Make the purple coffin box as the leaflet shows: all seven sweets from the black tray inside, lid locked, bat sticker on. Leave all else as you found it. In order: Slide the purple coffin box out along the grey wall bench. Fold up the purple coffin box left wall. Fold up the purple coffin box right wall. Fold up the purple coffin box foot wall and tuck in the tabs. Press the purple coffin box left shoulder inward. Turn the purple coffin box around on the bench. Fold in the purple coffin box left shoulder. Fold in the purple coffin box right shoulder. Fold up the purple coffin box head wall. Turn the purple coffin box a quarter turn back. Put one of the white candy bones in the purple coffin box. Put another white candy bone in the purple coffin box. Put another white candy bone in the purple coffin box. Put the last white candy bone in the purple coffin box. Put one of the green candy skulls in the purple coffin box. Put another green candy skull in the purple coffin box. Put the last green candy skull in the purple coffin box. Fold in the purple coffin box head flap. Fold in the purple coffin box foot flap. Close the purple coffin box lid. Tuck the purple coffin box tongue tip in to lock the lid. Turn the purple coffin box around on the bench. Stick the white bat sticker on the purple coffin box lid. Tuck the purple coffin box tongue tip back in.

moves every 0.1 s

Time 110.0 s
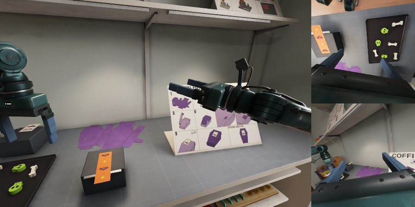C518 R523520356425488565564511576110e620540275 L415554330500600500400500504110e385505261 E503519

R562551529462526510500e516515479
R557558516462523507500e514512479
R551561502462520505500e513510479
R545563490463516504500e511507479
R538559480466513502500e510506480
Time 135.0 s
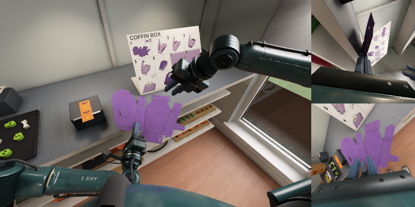C543 R513574347449579535584554500022e611541303 L478612340498499600556417501001e412584275 E486543

L507495499499500535500e508487515
L507496500499500536500e509487515
L508497500499501536500e510486514
L509498500499501536500e512486514
L509500500499500535500e514486514
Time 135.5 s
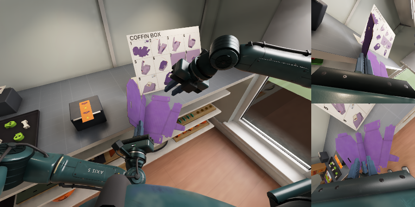C543 R513574347449579535584554500022e611541303 L483609340498499600595468502001e417577283 E486543

L509501500498500535500
L509503500498500536500
L509504500499501536500e511497506
L509505500498500536500e510500504
L509506500498500535500e509503501
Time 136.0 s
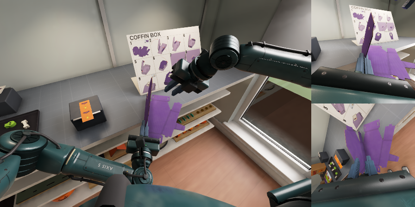C543 R513574346449579535584554500022e611541303 L488608340498498600595532503001e424573288 E486543

L509508500498500535500e510501502
L508508500498500533500e507504500
L504506500498500521500e504504499
L501504500498501505500e498503498
L497501500498500487500
